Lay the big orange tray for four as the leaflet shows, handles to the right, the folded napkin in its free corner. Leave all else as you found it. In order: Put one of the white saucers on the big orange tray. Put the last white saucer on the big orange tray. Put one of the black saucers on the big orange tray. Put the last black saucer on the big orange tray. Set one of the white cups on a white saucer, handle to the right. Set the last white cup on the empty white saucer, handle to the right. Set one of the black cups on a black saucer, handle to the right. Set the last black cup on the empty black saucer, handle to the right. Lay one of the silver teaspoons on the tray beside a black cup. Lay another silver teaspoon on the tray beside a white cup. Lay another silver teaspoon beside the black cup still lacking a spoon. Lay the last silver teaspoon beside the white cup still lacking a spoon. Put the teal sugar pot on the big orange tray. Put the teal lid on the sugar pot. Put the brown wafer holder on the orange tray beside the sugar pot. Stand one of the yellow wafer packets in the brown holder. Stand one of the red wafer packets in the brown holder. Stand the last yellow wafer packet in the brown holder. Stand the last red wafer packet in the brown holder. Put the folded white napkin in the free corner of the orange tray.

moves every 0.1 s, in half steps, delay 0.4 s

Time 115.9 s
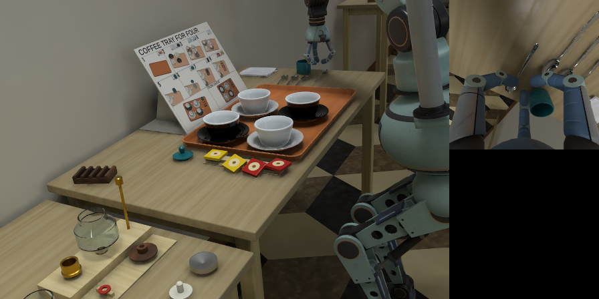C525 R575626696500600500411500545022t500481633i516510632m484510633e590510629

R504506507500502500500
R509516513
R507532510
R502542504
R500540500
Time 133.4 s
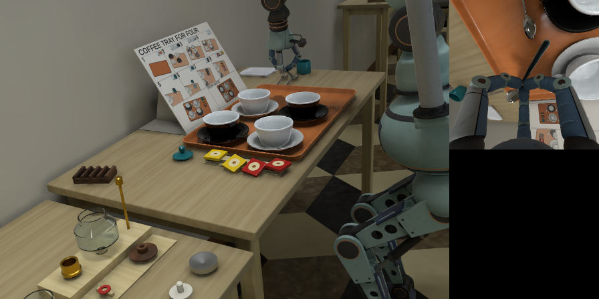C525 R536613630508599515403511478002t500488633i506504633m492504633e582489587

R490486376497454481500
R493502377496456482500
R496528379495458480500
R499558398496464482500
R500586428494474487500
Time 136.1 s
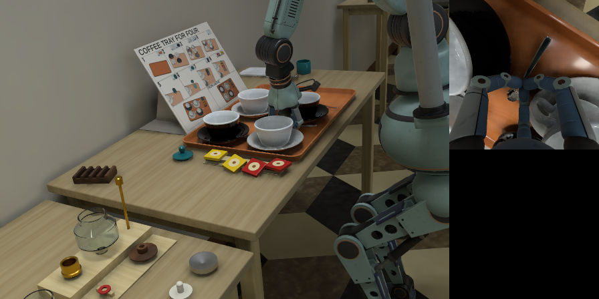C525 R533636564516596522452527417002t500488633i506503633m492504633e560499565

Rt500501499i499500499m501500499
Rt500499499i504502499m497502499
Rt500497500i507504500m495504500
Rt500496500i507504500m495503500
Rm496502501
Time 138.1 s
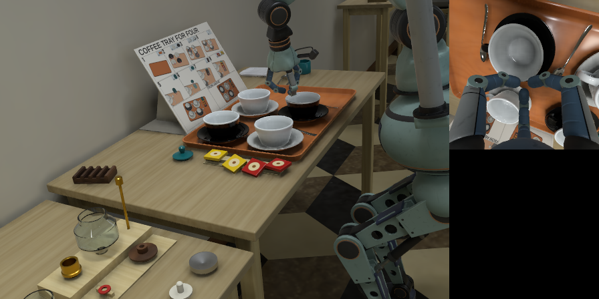C525 R535616588513598517428521434015t500484633i513508632m487507633e580487574

R511508622499542512500
R511508622498542510500
R511508622499542507500
R510508620499542507500
R512508619499542507500
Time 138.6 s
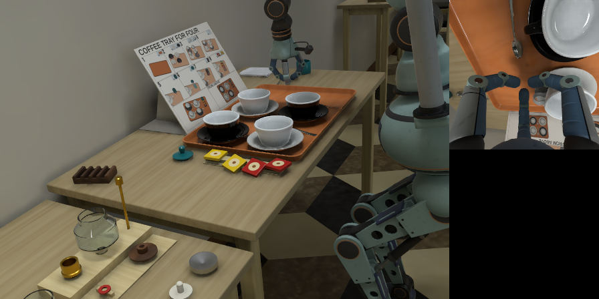C525 R539618620509599511406512468015t500484633i513508632m487507633e581489585

R513508621497542508500
R512510619496542506500
R512512619496544506500
R510516611498540505500
R511520599497536504500
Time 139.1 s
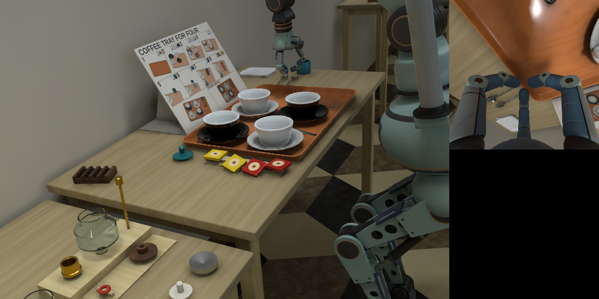C525 R541619653504600505400504507015t500484633i513508632m487507633e578495600

R509526572499526503500
R503526543499516503500
R500516518
hold
hold
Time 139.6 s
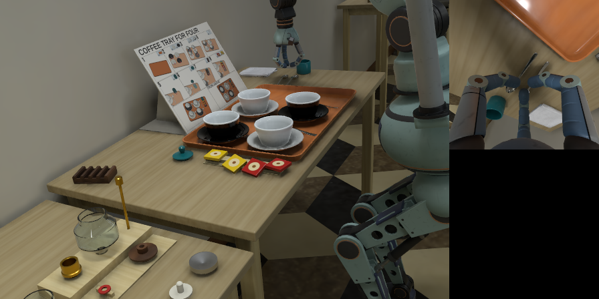C525 R544623682501600500410501543015t500484633i513508632m487507633e577509619

hold
hold
R505506506502502499500t500497500i503502500m497502500
R511514513
R508530512i502501500
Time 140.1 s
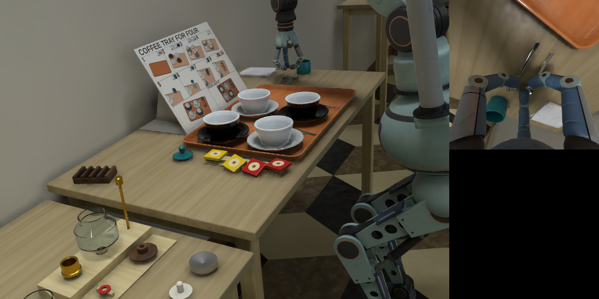C525 R544626686500600500412500547015t500484633i513508632m487507633e577513624

R503542505
R500542500
R499532498
R501522497
R502518499
hold
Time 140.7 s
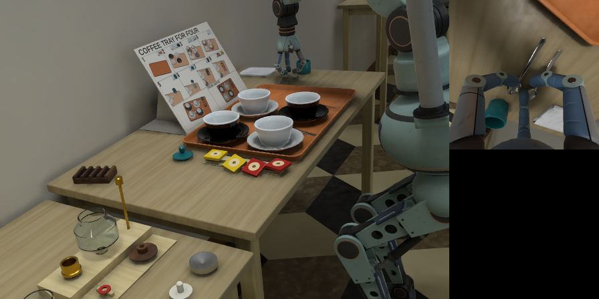C525 R546632688500600500412500548021t500482633i516509632m484509633e576517627

hold
R500500500
hold
hold
hold
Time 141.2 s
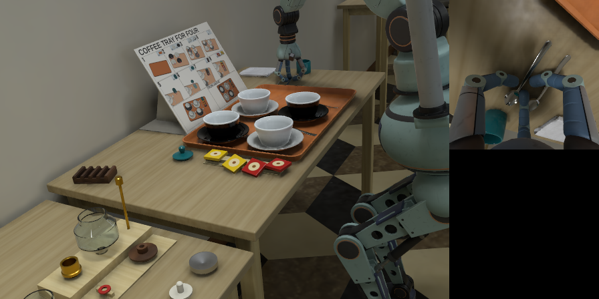C525 R546638688500600500412500547021t500481633i516509632m484509633e575520629

Rt500506500i496498500m504497500
R500502500
Ri496498500m505497500
Rt500504500i496497500m505498500
Rt500504500i496497500m505498500
Rt500502500i496497500m505497500
Rt500499500i495497500m505497500
Rm505496499
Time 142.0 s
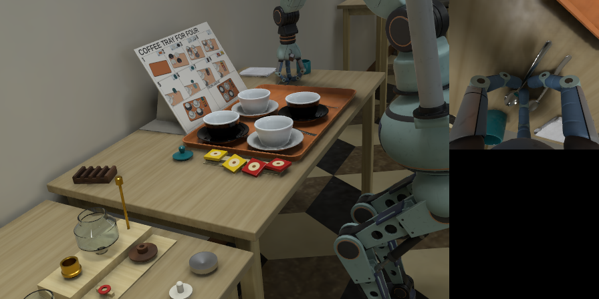C525 R546639688500600500412500547013t500487633i513508633m487507633e575520629

Ri495497499
Rt500503498i498499498m502498497
Rt500504498m503498497
hold
Ri498499498
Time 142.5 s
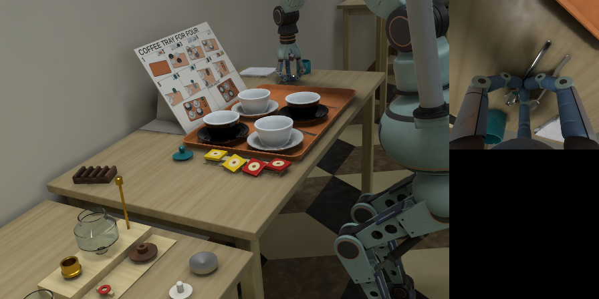C525 R546638688500600500412500547004t500487633i507504633m493504634e575520629

hold
hold
R498498501
R497480499
R497456495500498500500
R487434473502488499500
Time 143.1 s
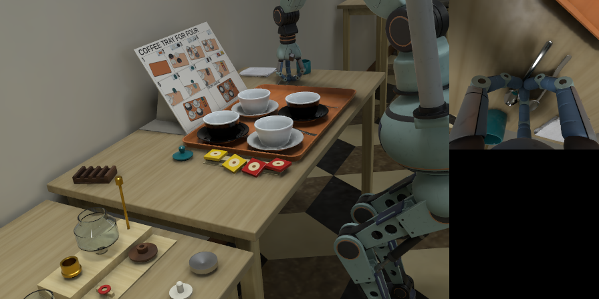C525 R546638688500600500412500547002t500488633i507504632m494504633e575520629

R473424449503476496500
R460432424504466496500
R452450408505460493500
R448464399505456493500
R446474395505454491500
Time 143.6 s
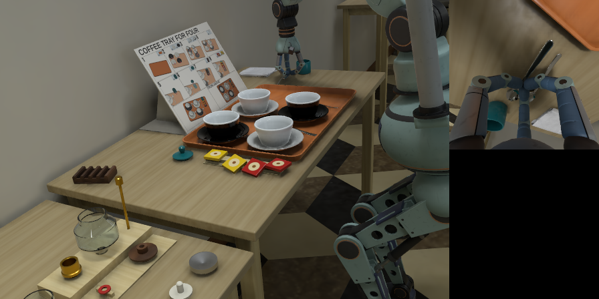C525 R545630686500600501410500544002t500488633i507504632m494504633e576514624

R445478393505452491500
R446480395505452491500
R446480395504454489500
R446480395501454488500
R446482395501454488500
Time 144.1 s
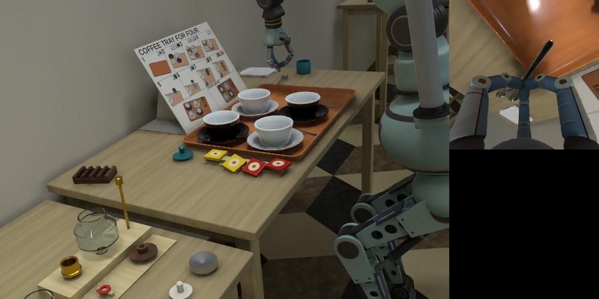C525 R532617661505600508400505507002t500488633i507504632m494504633e574501605

R446480395501454488500
R447480392500454487500
R447482392502454486500
R446488395502454486500
R447496397500456487500
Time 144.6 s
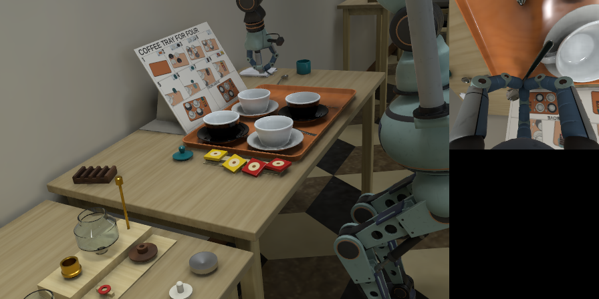C525 R517611632510598515408515464002t500488633i507504632m494504633e571496591

R449518400497458486500
R454544407497462486500
R466572432499472489500
R480588459499482494500
R490578480
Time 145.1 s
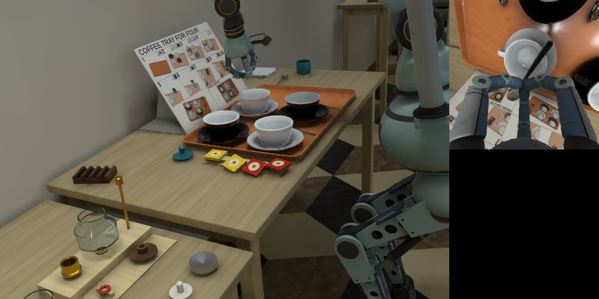C525 R503607603515596523435527429002t500488633i507504632m494504633e564497579

R496554493498498501500
R500526500
R501508502
hold
hold
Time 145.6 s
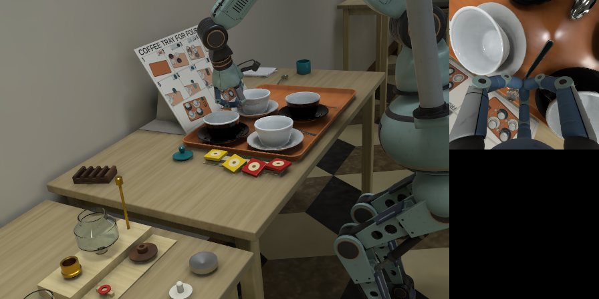C525 R495625587518595526456531416002t500488633i507504632m494504633e549510573

hold
R499506503501498497500
R497512504
R496518502
R498522501499500498500
R500522500
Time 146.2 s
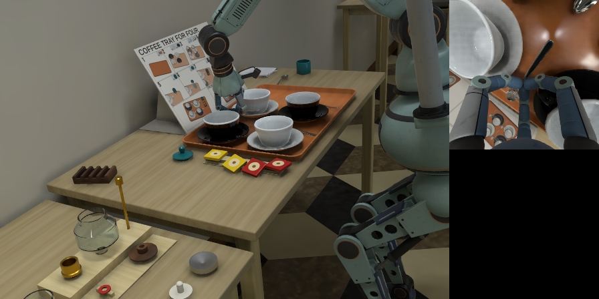C525 R495629587518595525456531416002t500488633i507504632m494504633e548511573

R500516500
R500512500
R500508500
R500504500
hold
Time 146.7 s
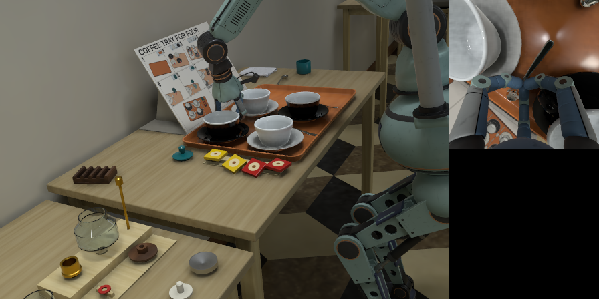C525 R494633587519595525457531415002t500488633i507504632m494504633e545515573

hold
hold
Rt500501499i500500499m500500499
Rt500498500i504502500m496502500
Rt500496500i506503500m493504500
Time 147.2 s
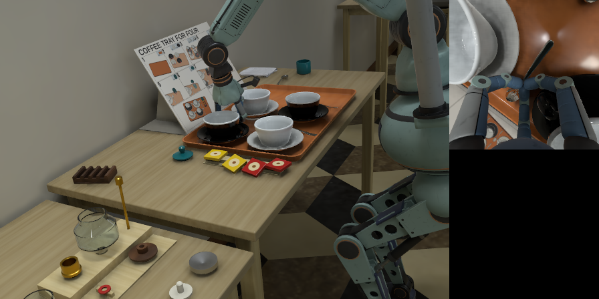C525 R494635587519595525457531415002t500488633i507504632m494504633e544516573

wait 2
Rm498501500
hold
R500496500
R500478500
R502456504
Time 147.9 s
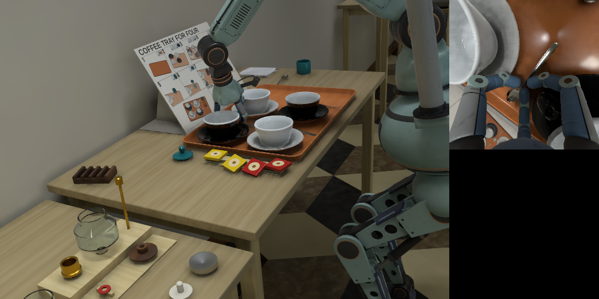C525 R494635587519595525457531415013t500485633i512507632m488507633e544516573

R508432516501506502500
R513418536501514506500
R526432567501526511500
R536458596500538513500
R541482611499544516500
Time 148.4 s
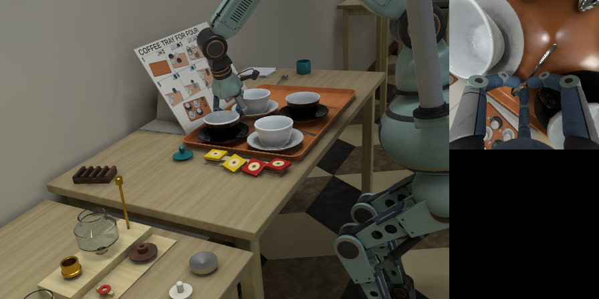C525 R495629588519595525457531415014t500485633i513507632m487508632e546513573

R544496612499546516500
R547504613500546513500
R545506614500546513500
R544508612497546513500
R544508612497546513500
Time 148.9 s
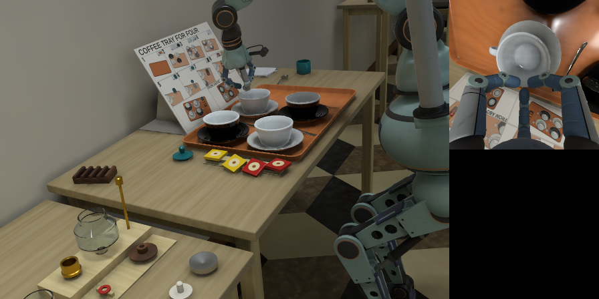C525 R503616610514597520429524433014t500485633i513507632m487508632e559502582

R545508614499546512500
R545506614498546510500
R544506612496546511500
R544508612496546511500
R544510612495546509500
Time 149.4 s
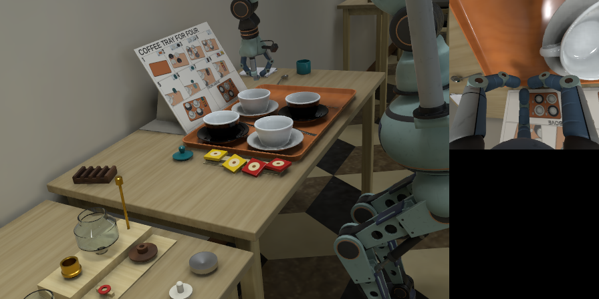C525 R515618641509599512405512471014t500485633i513507632m487508632e566501596

R545512609495546509500
R543516606496544506500
R539520597496540506500
R527526569497528504500
R516526541499516503500
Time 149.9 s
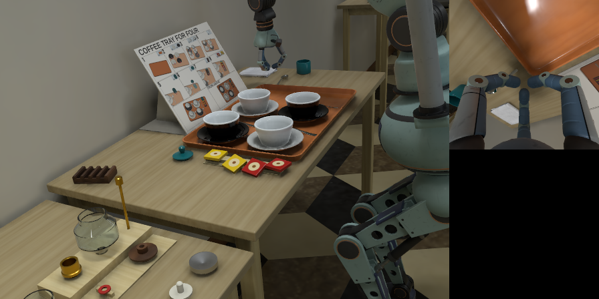C525 R527620672504600504401503514014t500485633i513507632m487508632e570508612

R506516517501508502500
R502506504
R500502500500500500500
R500500500
hold
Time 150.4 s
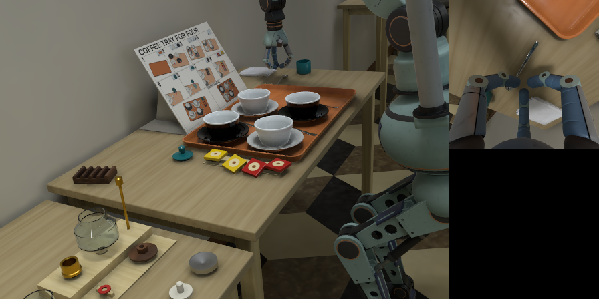C525 R535626691500600500409500541014t500485633i513507632m487508632e573519627

hold
R504506504t500497500i503502500m497502500
R511516508
R508532507
R504542503
R500538500
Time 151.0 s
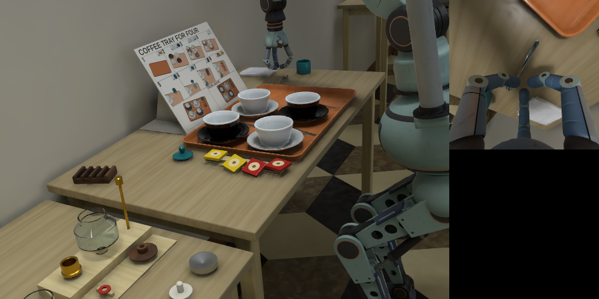C525 R535626691500600500409500541014t500485633i513507632m487508632e573520627

R500530500
R500522500
R500518500
R500510500
hold
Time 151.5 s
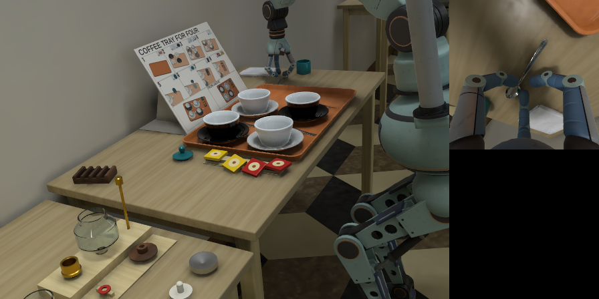C525 R537634693500600500409500541021t500482633i516509632m484509633e572524630

hold
hold
hold
R500502500
R500506500
R500510500
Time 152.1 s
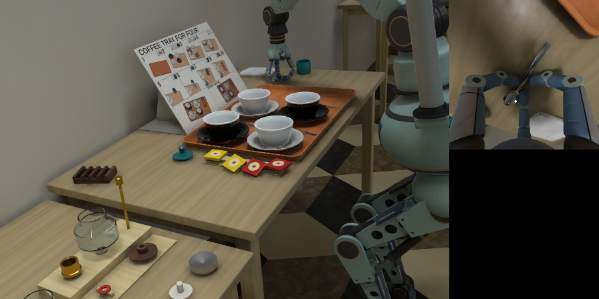C525 R537638693500600500409500541021t500482633i516509632m484510633e571526631

R500510500
R500510500
R500510500
R500500500
hold
hold
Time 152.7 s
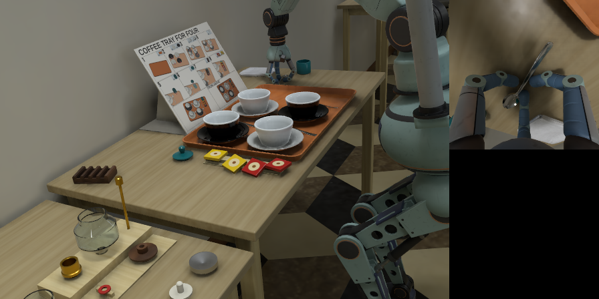C525 R537640693500600500409500541021t500482633i516509632m484510633e571527632

hold
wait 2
R500494500t500503500i499499500m502499500
R500488500t500506500i496498500m504497500
R500490500
Rt500504500i496498500m504497500
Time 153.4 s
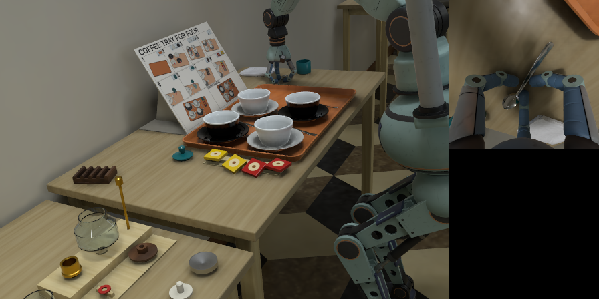C525 R537640693500600500409500541021t500482632i516509632m484510632e571527632

Rt500504500i496498500m504498500
Rt500504500i496497500m504498500
Rt500499500i496497500m504498500
Ri496497500m504497500
Ri496497500m504497500
